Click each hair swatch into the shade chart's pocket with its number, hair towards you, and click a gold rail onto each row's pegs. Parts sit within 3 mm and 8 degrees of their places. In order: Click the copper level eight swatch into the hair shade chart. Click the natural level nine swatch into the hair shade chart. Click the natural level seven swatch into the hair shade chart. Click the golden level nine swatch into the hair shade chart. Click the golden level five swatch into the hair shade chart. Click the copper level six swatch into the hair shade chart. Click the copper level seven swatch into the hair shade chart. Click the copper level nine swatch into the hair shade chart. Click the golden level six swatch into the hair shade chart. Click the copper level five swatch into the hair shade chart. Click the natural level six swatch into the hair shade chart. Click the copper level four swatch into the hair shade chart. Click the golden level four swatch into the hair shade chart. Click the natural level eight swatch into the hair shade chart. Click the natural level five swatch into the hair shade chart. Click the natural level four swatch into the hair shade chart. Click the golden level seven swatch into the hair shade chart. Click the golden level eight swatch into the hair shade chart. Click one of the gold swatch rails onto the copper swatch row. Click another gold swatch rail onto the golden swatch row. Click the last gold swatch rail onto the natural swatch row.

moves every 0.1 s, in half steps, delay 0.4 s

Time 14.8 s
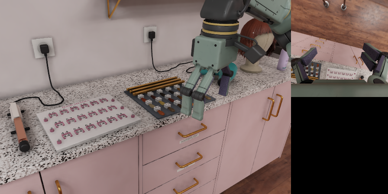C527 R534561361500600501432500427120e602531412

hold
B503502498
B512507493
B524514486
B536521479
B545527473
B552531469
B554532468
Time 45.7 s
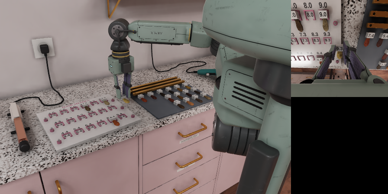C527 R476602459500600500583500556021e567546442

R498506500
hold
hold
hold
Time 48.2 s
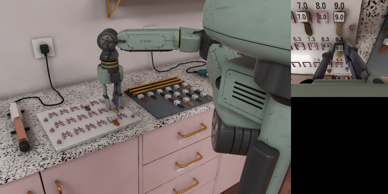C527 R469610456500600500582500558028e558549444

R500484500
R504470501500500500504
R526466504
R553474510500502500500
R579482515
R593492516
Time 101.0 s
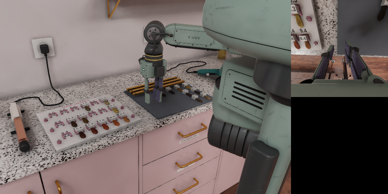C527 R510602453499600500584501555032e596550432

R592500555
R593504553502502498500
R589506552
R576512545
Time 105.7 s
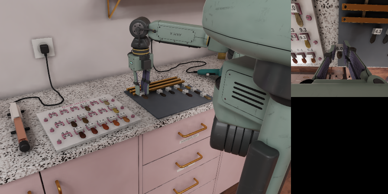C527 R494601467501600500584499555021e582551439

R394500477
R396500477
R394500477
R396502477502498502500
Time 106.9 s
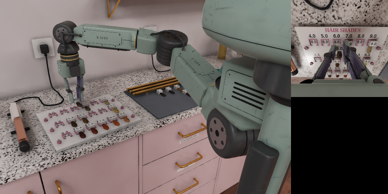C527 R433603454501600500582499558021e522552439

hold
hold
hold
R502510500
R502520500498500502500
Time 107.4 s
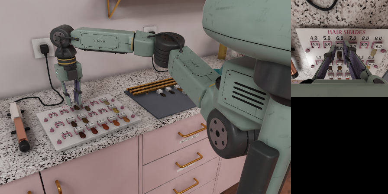C527 R431606453500600501582499558021e520553439

R502524500
R502520500
R500520500
R500524500
R500526500
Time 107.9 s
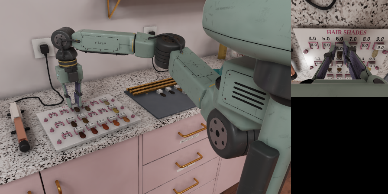C527 R431609454500600500582500558021e520554439

R500522502
R500512502
R500502502500502498508
R500500500
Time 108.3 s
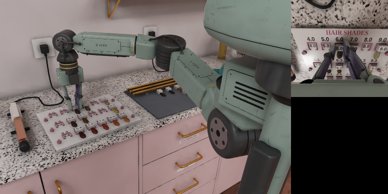C527 R432610453499600500582501558021e521556440

R500500500500500500500
R500498502
R500494502500500500510
R500494502500500500506
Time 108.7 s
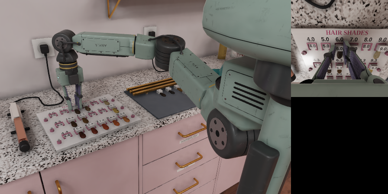C527 R432610453500600500582500557022e521555440

hold
hold
hold
hold
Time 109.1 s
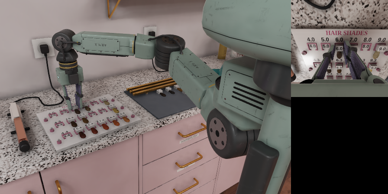C527 R432610454500600500582500557029e520555440

R502484500
R508468502500500500504
R530464511
R559472521
R585484531500502500500e579496523
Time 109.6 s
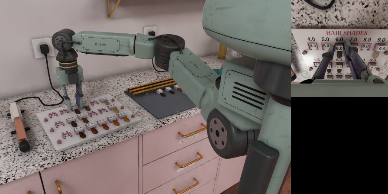C527 R432610454500600500582500558028e520555440

R599492534e595500523
R606498538
R608500538498502500500
R608500538
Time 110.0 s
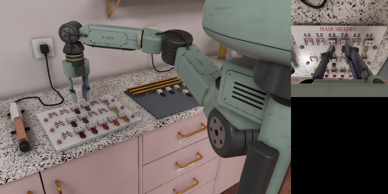C527 R440603457500600500582500557032e526552441

R606500538
R604500537
R603502535
R608502538500502498500
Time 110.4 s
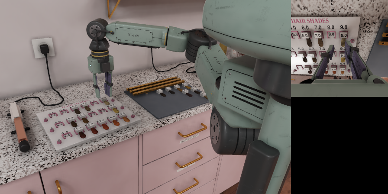C527 R459602463499600500583500556032e547551445

R604500537
R606500538
R606500538498502500500
R604500537
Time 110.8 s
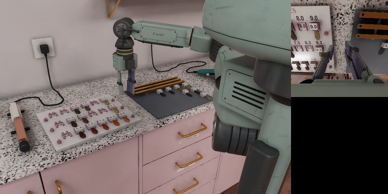C527 R484603472499600500583501556032e567551443

R606500538
R606500538500502498500
R604500537
R604502537
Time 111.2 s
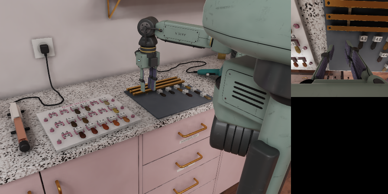C527 R506603479499600500584501555032e584552439

R605504535500502500500
R590510530
R569518523e528522486
R544524516e518520492
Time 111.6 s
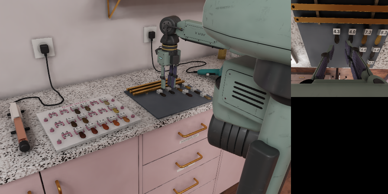C527 R528603487500600500584500554032e597553433

R521524509
R505514503
R502506500
hold
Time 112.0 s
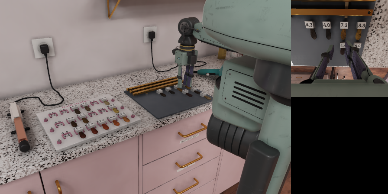C527 R546605493499600499585501553032e606556428

hold
R500510500500502500500
R500520500502504498500
R500520500
R500512500
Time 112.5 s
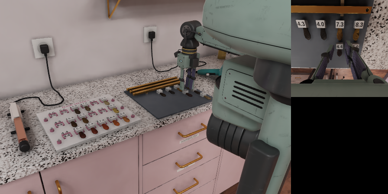C527 R547608494500600500585500553032e607558427

R500506500
hold
R500500500500500500480
hold
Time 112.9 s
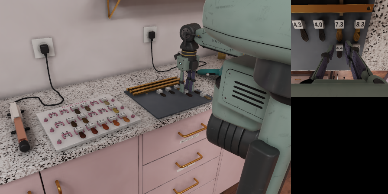C527 R547611494501600501585499552032e608559427

hold
hold
hold
hold
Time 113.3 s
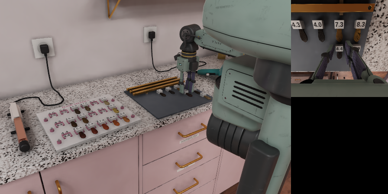C527 R547612494501600501586499552032e608559427

hold
hold
R500484500
R497468497
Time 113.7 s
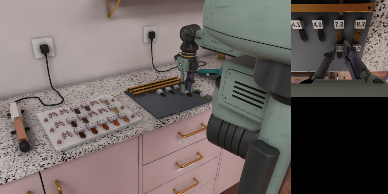C527 R547611494501600501586499552022e608559427

R481456486
R461456471
R438468454
R423484440498498500500
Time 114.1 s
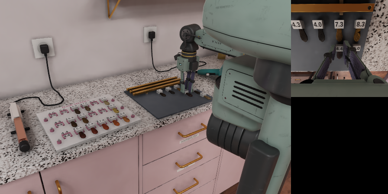C527 R547610494501600501586499552021e608559427

R414494434
R412498434
R416500436
R412500434500498502500
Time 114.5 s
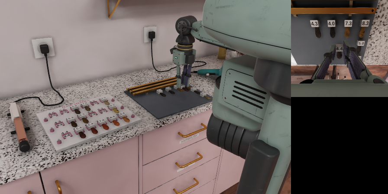C527 R540602488501600501586499552021e606554427

R412500434
R414500434
R414500434
R416500436498498500500e441494526
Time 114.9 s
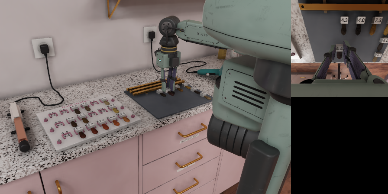C527 R522602474501600500585499553021e600551431

R416500435e435494525
R414500434500498502500e432492522
R414500434e428490519
R416498436500498500500
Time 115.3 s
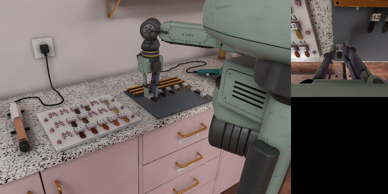C527 R504602461501600501585499553021e590549435

R414500434
R412500434
R414500434
R416500436500498502500
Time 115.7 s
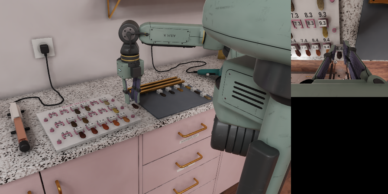C527 R486602447501600501584499554021e575547440

R414500434
R414500434
R414500434
R416504436500498500500
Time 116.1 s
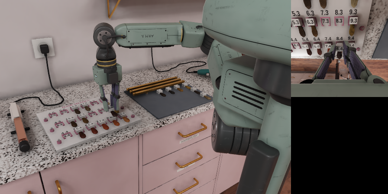C527 R468602433501600500584499555021e557544442

R428508445
R444514457
R465518474
R483522486500498502500
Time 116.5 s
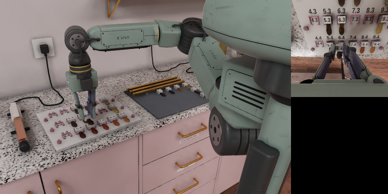C527 R449602419501600500583499556021e537542440

R495516497
hold
hold
hold
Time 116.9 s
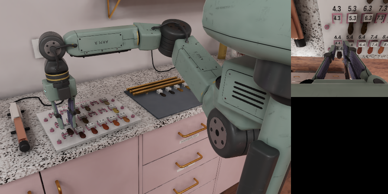C527 R438604410501600500583499556021e522543437

hold
R502510500
R502518500500498502500
R502522500
R500520500
R500522500e497514503
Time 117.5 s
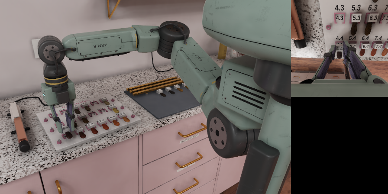C527 R436606410500600500582500557021e522544437

R500524500e497520505
R500524500e497516503
hold
R500512500
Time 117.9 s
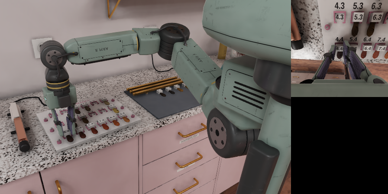C527 R437610410500600500582500558021e522546438

R500502500500500498508
R500500500
R500498500
R500496500
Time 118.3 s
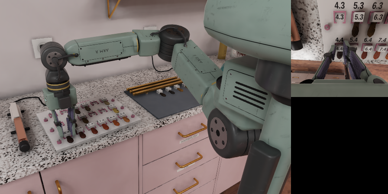C527 R437611410499600500582501558021e522548438

R500494500500500500510
R500492500500500500506
hold
R500500500
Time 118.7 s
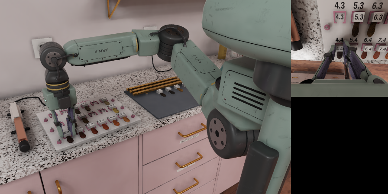C527 R436611410500600500582500558022e522547438

hold
hold
hold
R500484500
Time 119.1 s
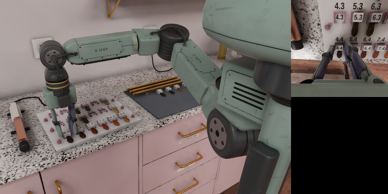C527 R437609410500600500582500558028e522547438

R505470505500500500504
R522466523
R542474544
R558482562
R569492570500502500500
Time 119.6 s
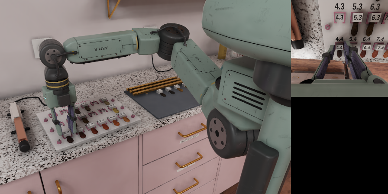C527 R437607410500600500582500558028e522546438

R574498575
R573500577
R575500578498502500500
R574500575
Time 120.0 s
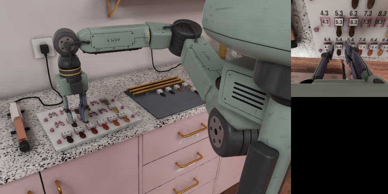C527 R446602420500600500582500558032e532544440

R574500575
R573500577
R573500577502502498500
R573500577e562516495
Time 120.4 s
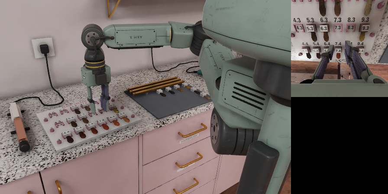C527 R462602436499600500583501556032e550545442

R575500578500502500500e561518495
R574502575
R575502578500502500500
R573502577
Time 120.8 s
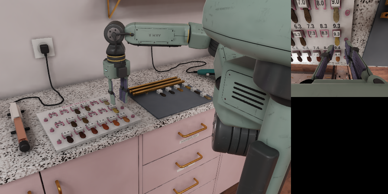C527 R477602452500600500583500556032e565546442

R573500577500502498500
R573500577
R573502577502502500500
R572506575502502500500
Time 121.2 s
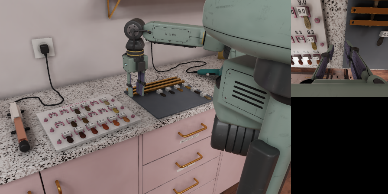C527 R493602468499600500584501555032e578550440

R564512565
R549518550500502498500
R532522532
R513522515
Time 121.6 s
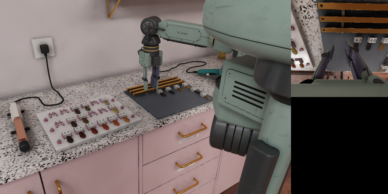C527 R509603484499600500584501554032e585551438

R503516505
hold
hold
hold
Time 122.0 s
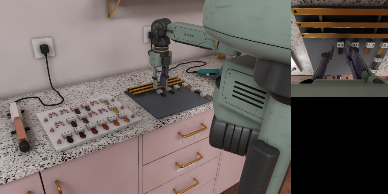C527 R518606493500600500585500553032e588554438

R500510500502502500500
R500518500
R500518498
R500512500
R500506500
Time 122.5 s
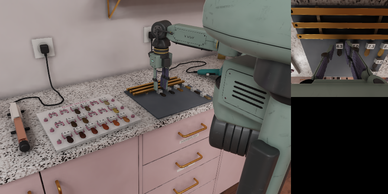C527 R518608494500600500585500553032e588555438

hold
R500500500500500500480
hold
hold
